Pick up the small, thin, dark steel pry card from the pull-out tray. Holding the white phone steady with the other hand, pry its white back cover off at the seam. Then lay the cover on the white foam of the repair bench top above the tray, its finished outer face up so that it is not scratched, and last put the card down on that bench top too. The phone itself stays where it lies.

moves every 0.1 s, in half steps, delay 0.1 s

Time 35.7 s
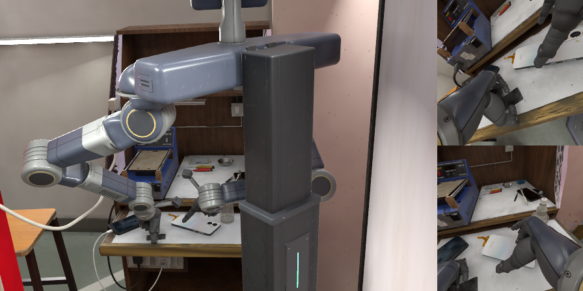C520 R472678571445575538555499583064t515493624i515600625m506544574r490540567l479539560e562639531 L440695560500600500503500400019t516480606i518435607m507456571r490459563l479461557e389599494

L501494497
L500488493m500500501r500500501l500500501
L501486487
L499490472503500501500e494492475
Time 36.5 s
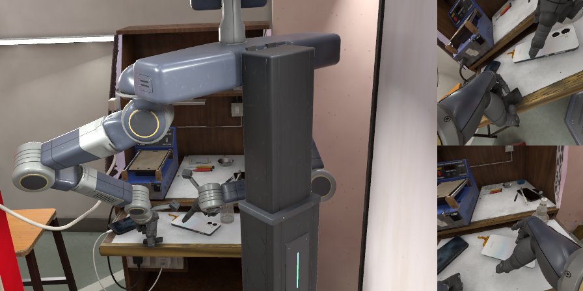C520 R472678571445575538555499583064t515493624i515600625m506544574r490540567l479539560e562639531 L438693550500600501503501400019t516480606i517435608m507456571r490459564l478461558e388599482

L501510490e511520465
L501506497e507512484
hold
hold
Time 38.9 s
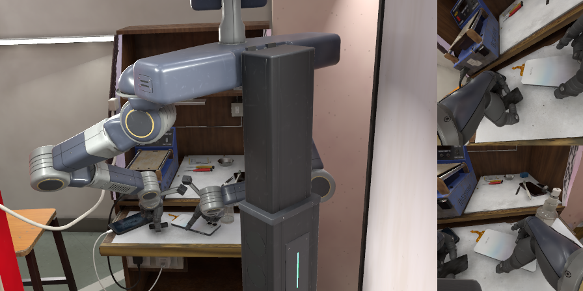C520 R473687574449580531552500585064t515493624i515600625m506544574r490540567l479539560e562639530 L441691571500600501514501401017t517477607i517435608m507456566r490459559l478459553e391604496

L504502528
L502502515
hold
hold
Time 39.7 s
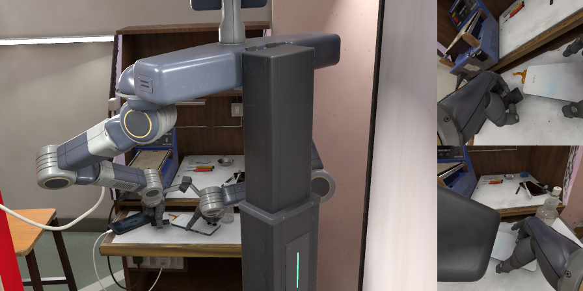C520 R473688574449580531552500585063t515494624i515600625m506544574r490540567l479539560e562639531 L441691577500600501514501401017t517477607i517435608m507456566r490459559l478459553e393605502

R497514499
R500512500
R502508499
hold
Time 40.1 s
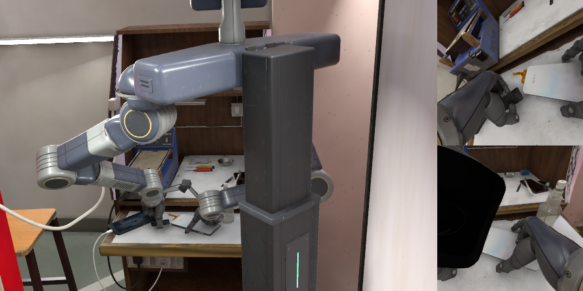C520 R472690574449580531552500585062t515494624i515599625m506544574r490540567l479539560e561640531 L441691577500600501514501401017t517477607i517435608m507456566r490459559l478459553e393605502

hold
Rt499500500
Rt499509500i500491500
Rt499512500i500488500
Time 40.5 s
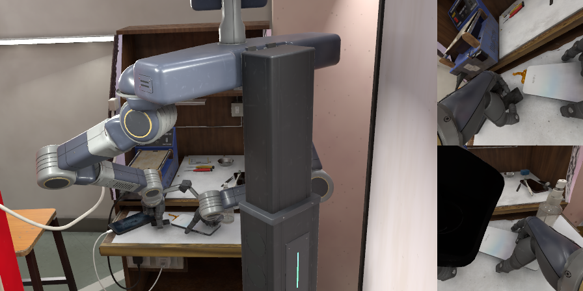C520 R472691574449580531552500585062t516495624i515599625m506544574r490540567l479539560e561639531 L441691577500600501514501401017t517477607i517435608m507456566r490459559l478459553e393605502

Rt499505501i500495501
Rt499511501i500490501m500500499r500501498l500500499
Rt499520500i500480500m500500497r500500497l501500497
Rt500526498i501474498
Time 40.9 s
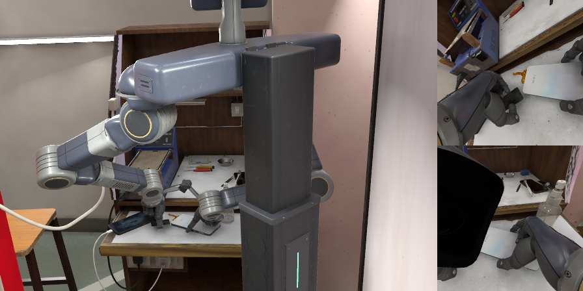C520 R473690574449580531552500585048t517504625i516590626m506544573r490540565l479539559e561639531 L441691577500600501514501401017t517477607i517435608m507456566r490459559l478459553e393605502

Rm500500497r500500497
R501504497500500500500m500500497r500500497l501500497
Rm500500497
Rm500500497r500500497 Lt499499499i501504498
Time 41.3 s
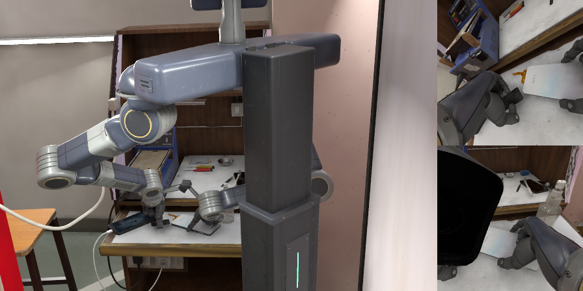C520 R472690574449580531552500585046t517506625i516589626m506544569r490540562l479539555e561640531 L441691577500600501514501401017t517477607i517435608m507456566r490459559l478459553e393605502

Rm500500497r500500497l500500498
L502502499
Rm500500497r500501497l500501498 L502508499500498500500
L503510498
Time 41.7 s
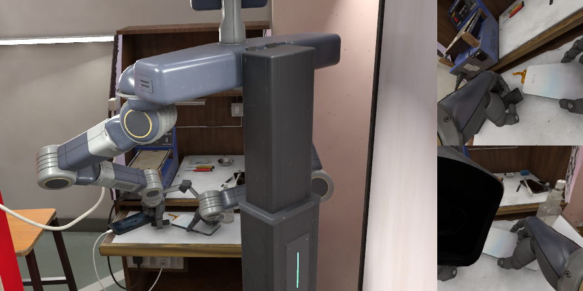C520 R472690574449580531552500585046t517506625i516589626m506544566r490540559l479539553e561640531 L442692577500600501514501401017t516478607i518436608m507456566r490459559l478459553e394606502

Rm500500497 L506508498
Rm500501498r500501499l500501499 L507506500
L508502502
L507498500
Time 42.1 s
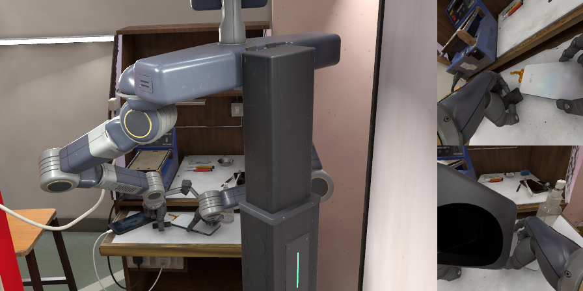C520 R472690574449580531552500585046t517506625i516589626m506545563r490541557l479541552e561640531 L442694577500600501515501401017t516478607i518436608m507456566r490459559l478459553e394608502

Rt499522498r499501499l500501499
L506496498
L507496500
Rr500502499 L507496500
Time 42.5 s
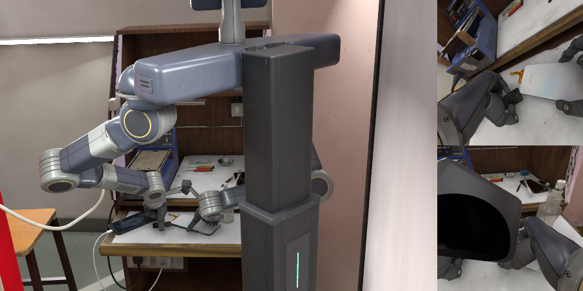C520 R472690574449580531552500585047t517506625i516589626m506545563r490542556l478542551e561639531 L443693577500600501515501401017t515477607i518436608m507456566r490459559l478459553e395608502

L506496498
L506494498
hold
L507496500
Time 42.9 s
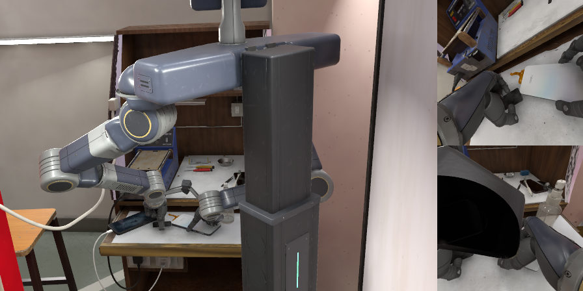C520 R472690574449580532552500585047t517506625i516589626m506545563r490543556l478542551e561639531 L443693577500600501515501401017t515477607i518436608m507456566r490459559l478459553e395608502

L507496500
L509496499
L507498500
L507500500
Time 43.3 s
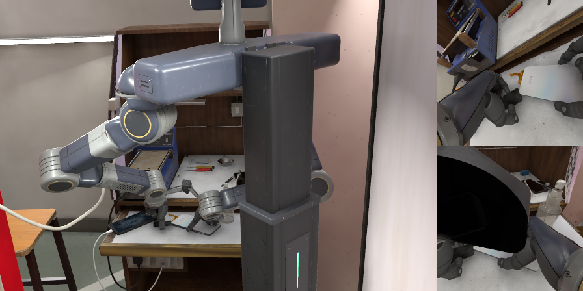C520 R472690574449580532552500585047t517506625i516589626m506545563r490543556l478542551e561640531 L444693577500600501515501401016t515477606i518436608m507456566r490459559l478459553e395608502

L509500499501500497500
L509500499501500494500
L507500500502500489500t502498499
L507502500502500489500
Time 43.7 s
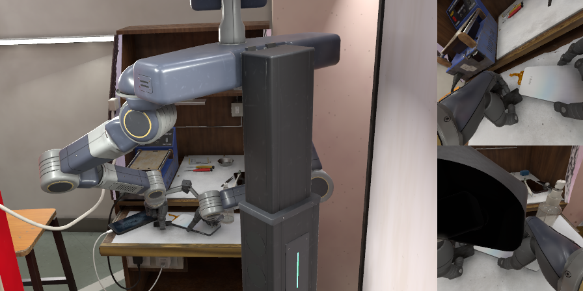C520 R472690574449580532552500585047t517506625i515589626m506545563r490543556l478542551e561640531 L445693577504600502515502401016t515477606i518436607m507456566r490459559l478459553e395608501

L500502500502500489500
L502502499502500489500
L502502499501500490500
L502502499502500492500e497494499
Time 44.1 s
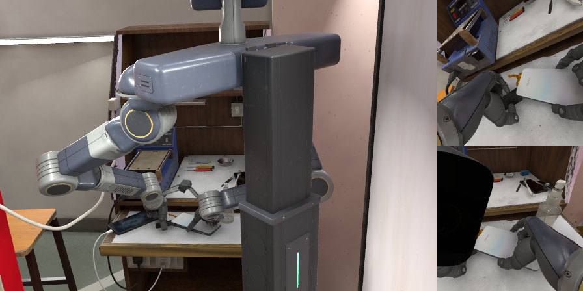C520 R472690574449580532552500585047t517506625i515589626m506545563r490543556l478542551e561640531 L446693577512599503515502401016t516477607i518436608m507456566r490459559l478459553e394608498

R502504499
hold
hold
hold
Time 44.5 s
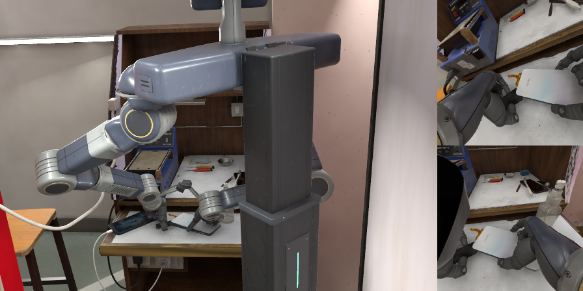C520 R473690574449580532552500585047t517506625i515589626m506545563r490543556l478542551e561639531 L445694577514599504515502401016t516477607i518435608m507456566r490459559l478459553e394608498

R501502497t499517500i501482500
R501500497499500498500t499506500i500494500
R500496500496500493500t500499500i500501500
R500492500493498488500t500498500i500502500
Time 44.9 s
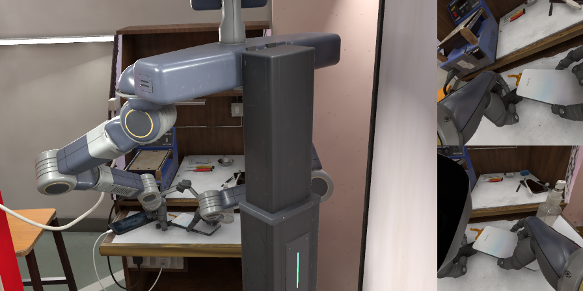C520 R472690574450581530552500585048t517505625i515591626m506545563r490543556l478542551e561640532 L445694577514599504515502401016t516477607i518436608m507456566r490459559l478459553e394608498

R498488501490498485500t500497500i500503500
R498488501491498486500t500497500
R500492500495498492500t500497500i500501500m500499502r500499501l500499501
Rt499498500m500499505r500499502
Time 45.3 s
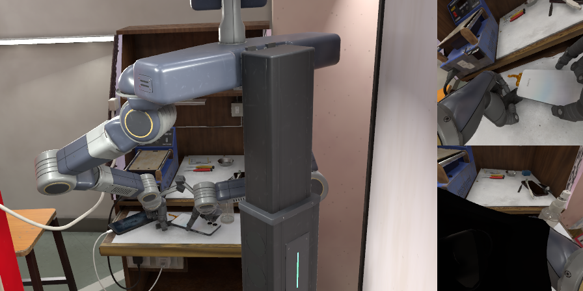C520 R472688574458587525551500586053t517501625i515593626m506545563r490543556l478542551e558641533 L445694577514599504515502401016t516477607i518436608m507456566r490459559l478459553e394608498

Rt499498500i500501500m500498507r500498506l501498505
R502500499t499503500i500497500m500499510r500498510l501498508
Rt499511500i500489500m500500507
Rr500499505
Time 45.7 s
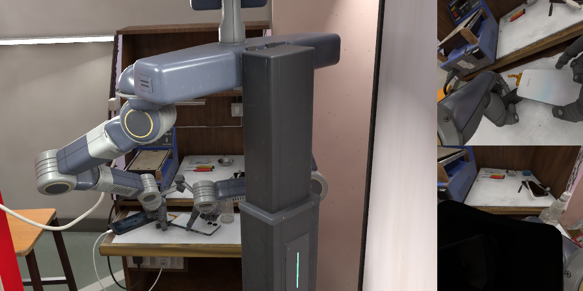C520 R472688574458587525551500586048t516503625i515590626m506543573r490540565l479539558e558641533 L445694577514599504515502401016t516477607i518436608m507456566r490459559l478459553e394608498

Rt500510500i500501500
Rt500499500i500498500
Rt500503500i500493500m500500498r500500498l500500498
Ri500491500m500500497r500500497l501500497
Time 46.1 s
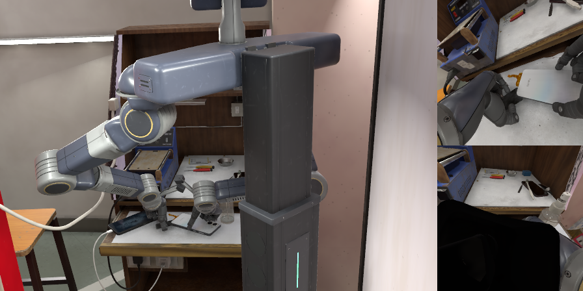C520 R472688574458587525551500586044t516507625i515589626m506544574r490540566l479539559e558641533 L445694577514599504515502401016t516477607i518435608m507456566r490459559l478459553e394608498

Rt499505500i500492500m500500497
Rt499506500i500492500m500500497r500500497l501501497
Rt499507500m500500497r500500497
Rt500508500i500492500m500500497l500500498
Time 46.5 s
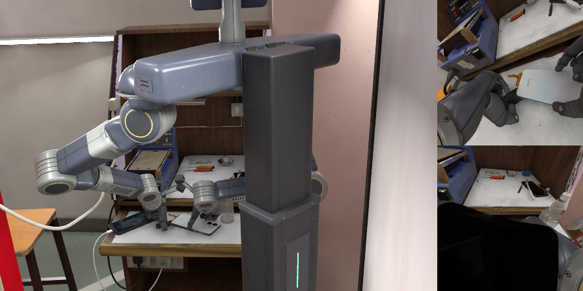C520 R472688574458587525551500586039t516510625i516583625m506544570r490540562l479540555e558641533 L445694577514599504515502401016t516477607i518435608m507456566r490459559l478459553e394607498

Rm500500497r500500497l500500498
R502502499m500500497l500501498 L500500500
R501498497r500501498 L497498499
R501494497m500501498 L489496498499500503500
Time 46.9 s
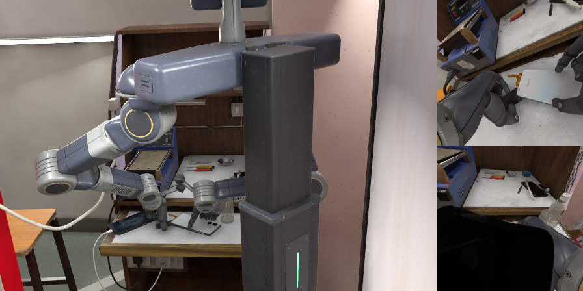C520 R472688574458587525551500586035t516513625i515582626m506544567r490540559l479540553e558641533 L445694577514599504515502401016t516477607i518435608m507456566r490459559l478459553e394607498

R502490499t499505499i500494499m500501498r500501499l500501499 L482492495
R502488499r500501498 L480486494498500508500t502499499i500503499
R500488500m500500498l500501499 L479478492497500514500
R499488503499500498500 L478468483496500517500
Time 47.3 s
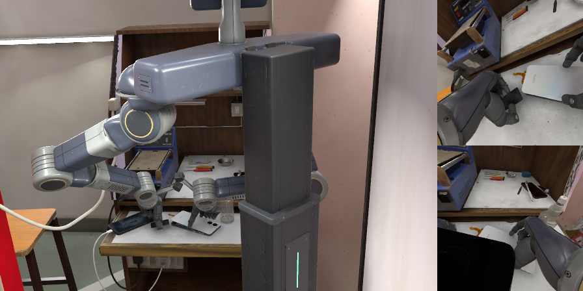C520 R472686573458587524551500586036t515512624i515581625m506545564r490541558l478541552e558641533 L441691576510599503515502401016t516477607i518435608m507456566r490459559l478459553e392605498

R499488503r499501499l500500499 L473460472498500515500
R500490500499500498500 L470454455499500510500
R502492499 L468452445499500506500
L470456448e478448455
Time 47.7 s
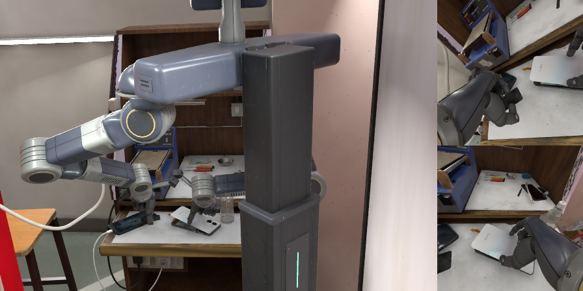C520 R472684574459588524551500586035t515512624i515581625m506545563r490542557l478542551e557641534 L433681567500600502515502401016t517477607i518435608m507456566r490459559l478459553e387595491

L476466458e484452463
L488480477
R501500502
hold
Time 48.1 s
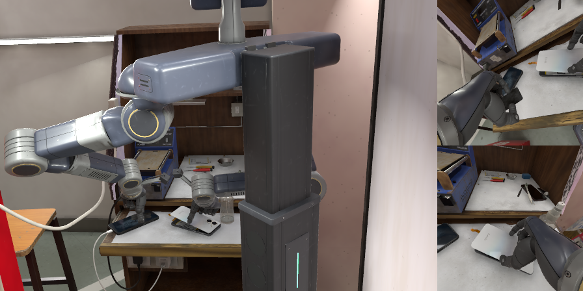C520 R472683574459588524551500586035t515512624i515581625m506545563r490542557l478542551e557641534 L430676562500600502515502401016t517477607i518435608m507456566r490459559l478459553e385589485

hold
hold
hold
R503498498
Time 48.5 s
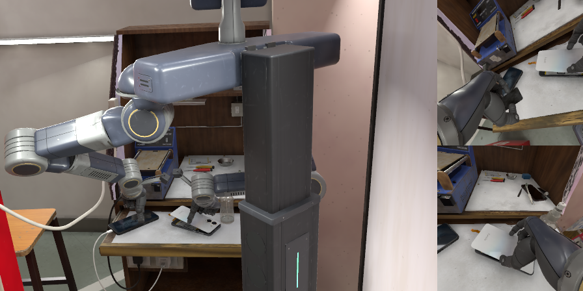C520 R472683574459588524551500586035t515512624i515581625m506545563r490542557l478542551e557641534 L430676562500600501515501401016t517477607i518435608m507456566r490459559l478459553e385589485

hold
hold
hold
R494488509499500498500
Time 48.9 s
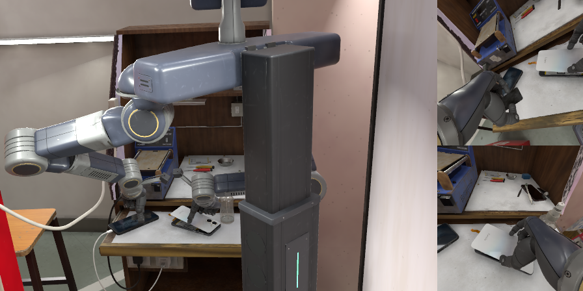C520 R472683574459588524551500586035t515512624i515581625m506545563r490542557l478542551e557641534 L430676562500600501515501401016t517477607i518435608m507456566r490459559l478459553e384589485

R485476521
R477466531499502498500
R476462537498504497500
R477462550498508497500
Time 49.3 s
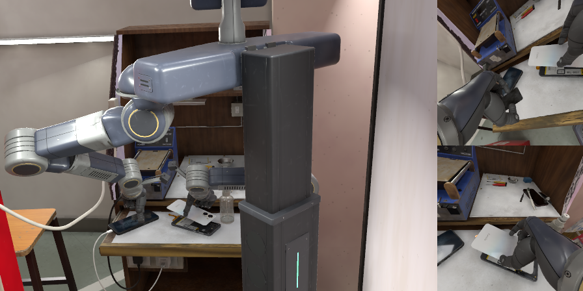C520 R468677580461589523552500585035t515512624i515581625m506545563r490542557l478542551e550644542 L430676562500600501515501401016t517477607i518435608m507456566r490459559l478459553e384589485

R482468561499514498500
R489476573499522498500 L502498499
R496484583499530498500
R499488588500534500500
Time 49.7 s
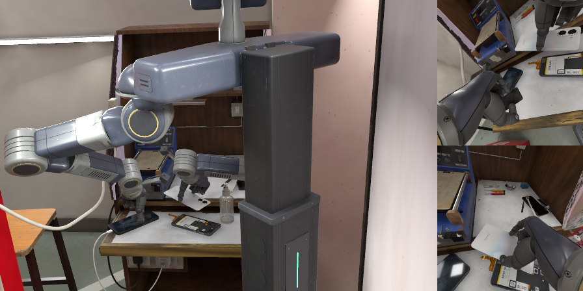C520 R465672594466590527563500578035t515512624i515581625m506545563r490542557l478542551e542645553 L429676562500600501515501401016t517477607i518435608m507456566r490459559l478459553e384589485

R503492591500534500500
R504496592500534500500
R507502593500532500500
R508508592500528500500
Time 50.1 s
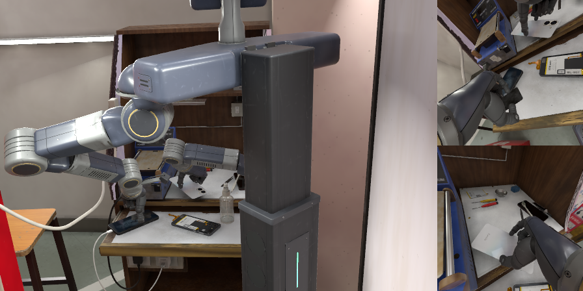C520 R465671617475590536582500557035t515512624i515581625m506545563r490542557l478542551e530642570 L429676562500600501515501401016t517477607i518435608m507456566r490459559l478459553e384588485

R509514586500526500500
R508518573501522502500
R507518557501516502500
R508518535502508499500
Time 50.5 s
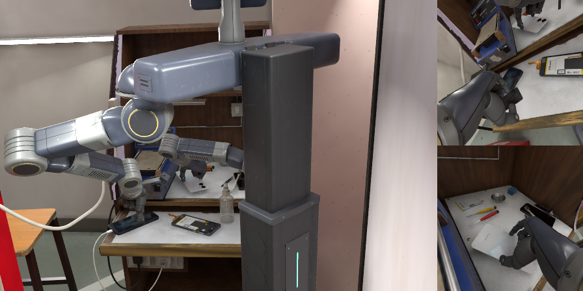C520 R467675634481590539591500542035t515512624i515581625m506545563r490542557l478542551e525638577 L429676562500600501515501401016t517477607i518435608m507456566r490459559l478459553e384589485

R505516518502504499500
R503514505 Lt500499499
R500510500
hold
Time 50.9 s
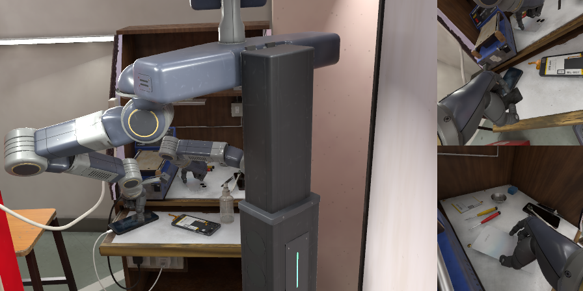C520 R467678636483590540591500541035t515512624i515581625m506545563r490542557l478542551e524638578 L430676562500600501515501401016t516477606i518435608m507456566r490459559l478459553e384589485

R502500499
hold
hold
Rt500504500i500495500
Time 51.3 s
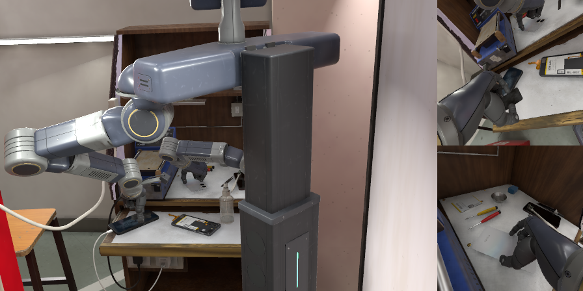C520 R467678636482590540591500541035t515512624i515581625m506545563r490542557l478542551e524638578 L429676562500600501515501401016t516477606i518435608m507456566r490459559l478459553e384589485

Rt500499500i500501500m500499504r500500503l501498502
Rt500494500i500506500m500498508r500499504l500499504
Rt500492500i500508500m500500507r500498508l500498505
Ri500507500m500500506l500499504
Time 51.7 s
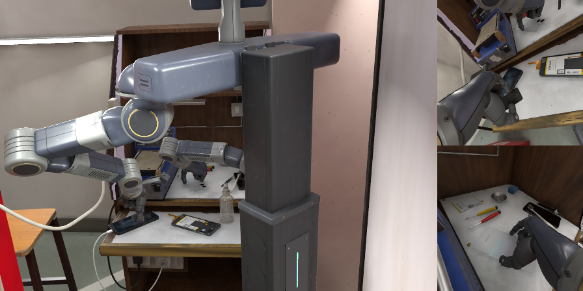C520 R467678636482590540591500541041t515508624i515586625m506543570r490541561l478540555e524638578 L429676562500600501515501401016t516477606i518435608m507456566r490459559l478459553e384589485

Rm500501504r500499505l500500502
Rl501500502
Rm500500502
R502494499l501500502
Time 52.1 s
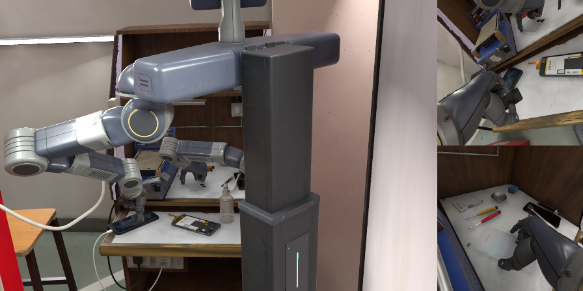C520 R467678636482590540591500541047t515504624i515589625m506544574r490540566l478539557e524638578 L429676562500600501515501401016t516477606i518435608m507456566r490459559l478459553e384589485

R502482499
R504472495l500500502e504498510
R508466490503498501500
R518464477508492497500
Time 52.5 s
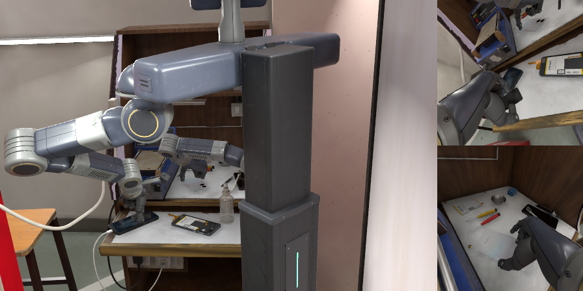C520 R468674636482590540591500541047t515504624i515589625m506543574r490540566l478539559e524638579 L429676562500600501515501401016t516477606i518435608m507456566r490459559l478459553e384589485

R531464459512486493500
R547464444517480489500
R561462436520476487500
R571458432522476486500 L511496507500502500500
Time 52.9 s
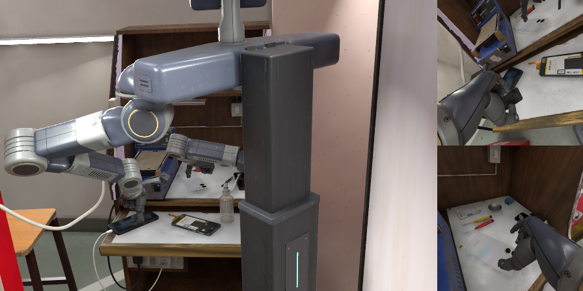C520 R477665625482586548584488553047t515504624i515589625m506543574r490540566l478539560e536644565 L430676562500600501515501401016t516477606i518435608m507456566r490459559l478459553e384589485

R573454435523478483500 L529490524500504500500
R574452441522480482500 L547486541500506500500
R579450445520482480500 L561482556500508500500e513506584
R583448448519482478500 L571480564498508501500e520504599
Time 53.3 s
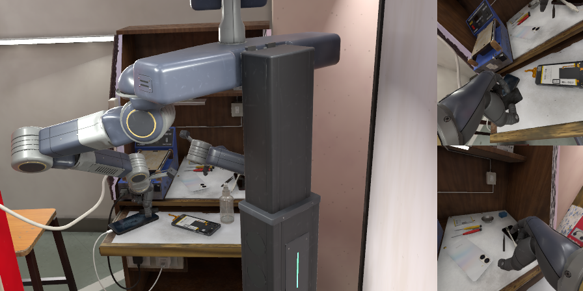C520 R491656613484581557574472562047t515504624i515589625m506543574r490540566l478539560e547644540 L437674568500600501511501401016t516477606i518435608m507456566r490459559l478459553e385590492

R586448448518480477500 L578478567498510501500e528504601
R586448448518480477500 L580480568500510500500e536506595
R585448451520480476500 L579486569500510500500e543506591
R582450453519478474500 L578498567500510500500e551512584
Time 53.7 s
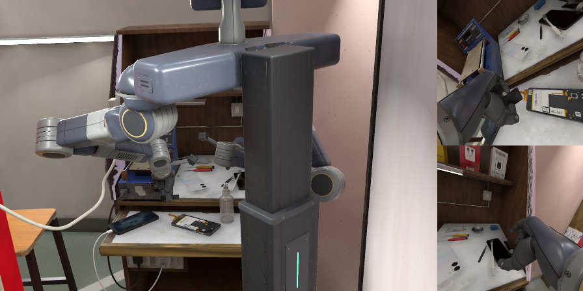C520 R509644602488575565558452566047t515504624i515589625m506543574r490540566l478539560e564630512 L453670583500600500504500400016t516477606i518435608m507456566r490459559l478459553e391590514

R577454454516478473500 L575508566500510500500e555514576
R571458455515478472500e618388518 L571516564502510499500e558514570
R511492502504502502500 L490490476501498502500e481496477
L457484447e455490448
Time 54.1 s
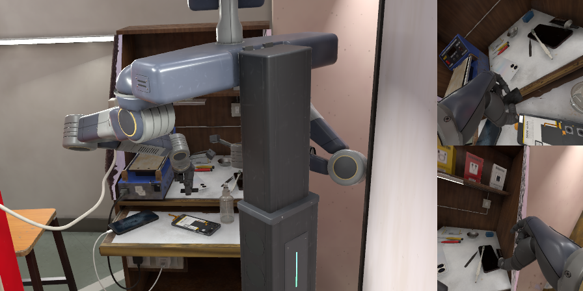C520 R517639599490572569549443567047t515504624i515589625m506543574r490540566l478539560e578617507 L467672596500600499497499400016t516477606i518435608m507456566r490459559l478459553e403593531

L474492474502496499500
R504494500
hold
R504496502 L507500503
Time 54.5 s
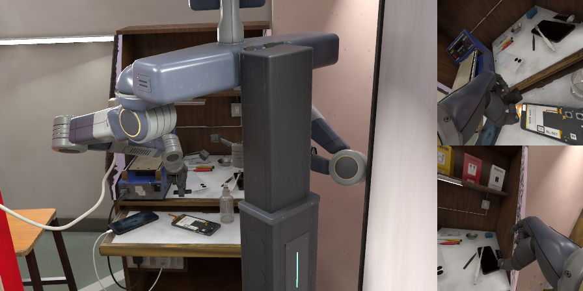C520 R517638599490571569549443566047t515504624i515589625m506543574r490540566l478539560e578617507 L461670590500600500500500400016t516477606i518435608m507456566r490459559l478459553e398592525

R499492506501502502500 L521504515501502502500
R494486513 L537510529501504502500
R492480521501502502500 L546514542500506500500e540508545
R490476525504502502500 L553518550500508500500e549506552
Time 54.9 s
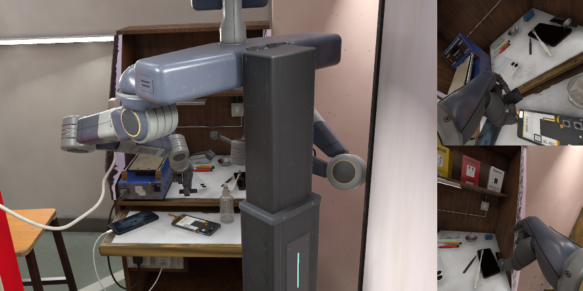C520 R516636601490571570550443565047t515504624i515589625m506543574r490540566l478539560e576620507 L467672595500600500498500400016t516477606i518435608m507456566r490459559l478459553e401594529

R491474527 L557518554500508500500e555510550
R493472526504502502500 L557518549500508500500e557512545
R493472523 L554516544502506499500e555510539
R494474520504502502500 L544518536503506501500e548508531
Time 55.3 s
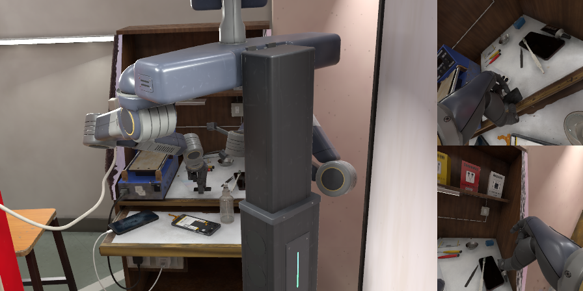C520 R514630607490569572552442563047t515504624i515589625m506543574r490540566l478539560e570625510 L479676606500600499492499400016t516477606i518435608m507456566r490459559l478459553e413595540

R495478518 L531518527
R496482512 L520518516502502499500
R496490505 L509518506
L502516499
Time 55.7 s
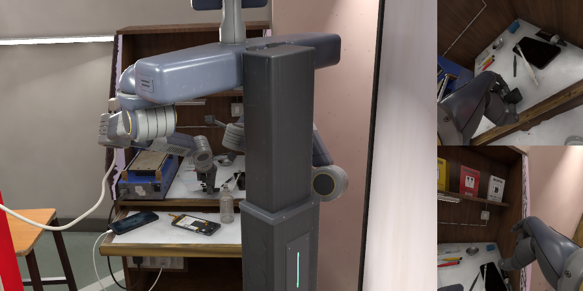C520 R513626611490568573553442562047t515504624i515589625m506543574r490540566l478539560e565630513 L485681612500600500489500401016t516477606i518435608m507456566r490459559l478459553e422598545

R501500497 L501514497
L501510497
L499504498
hold
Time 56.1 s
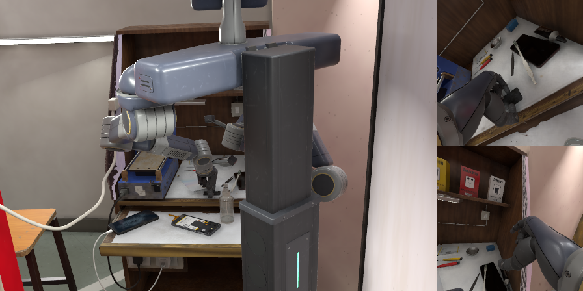C520 R513626611490568573553442562047t515504624i515589625m506543574r490540566l478539560e565630513 L485683612500600500489500401016t516477606i518435608m507456566r490459559l478459553e423600544

hold
hold
hold
hold
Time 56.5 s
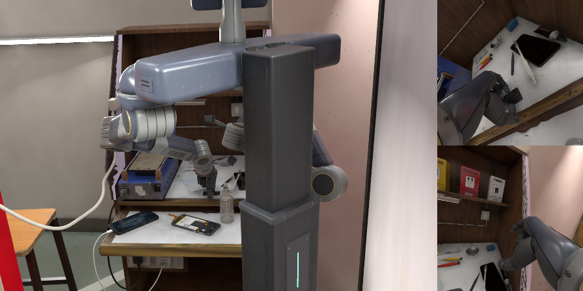C520 R513626611490568573553442562047t515504624i515589625m506543574r490540566l478539560e565630513 L485684612500600500489500401016t516477606i518435608m507456566r490459559l478459553e423600544

R498498497
L498498497
hold
R501500497
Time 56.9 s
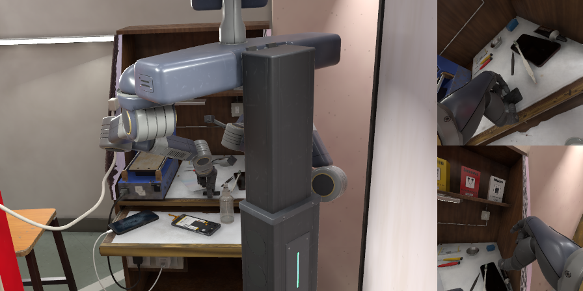C520 R513626611490568573553442562047t515504624i515589625m506543574r490540566l478539560e565630513 L485683612500600500489500401016t516477606i518435608m507456566r490459559l478459553e423600544

hold
hold
Li500501500
Lt500501500i500499500
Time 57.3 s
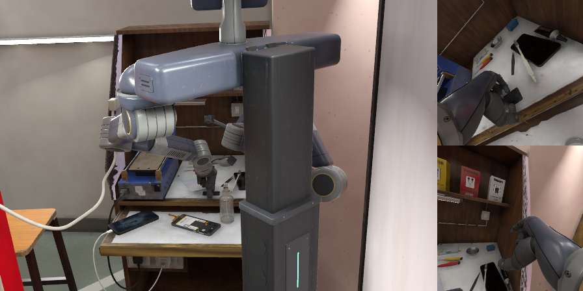C520 R513626611490568573553442562047t515504624i515589625m506543574r490540566l478539560e565630513 L485683612500600500489500401016t516477606i518435608m507456566r490459559l478459553e423600544

Lt500502500i500498500
Lt500504500i500496500
Lt499505500i500495500
Lt500504500i499492500m500500503r500500502l500500502
